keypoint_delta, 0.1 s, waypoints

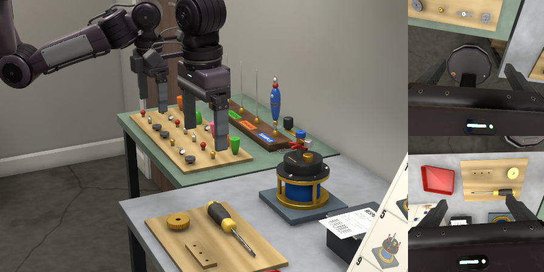R -14 422 1102, 0 100 0, -44 0 90, 110. L -142 508 1553, 0 100 0, 44 0 -90, 110. Base. Camera 693, -1 36 93, 100 4 0

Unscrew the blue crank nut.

R499500501 L499500501 B499492512
